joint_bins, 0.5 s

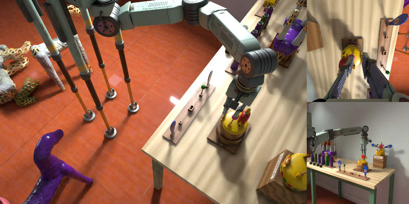R joints -33 102 85 71 81 99 51, 837 -35 207, 0 0 -100, -100 0 0, 24. Torso joints 617. Base. Camera 854 -517 882, -34 43 -84, 81 59 -2

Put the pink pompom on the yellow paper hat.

120 132 123 138 124 131 125 87 128 128 128 128
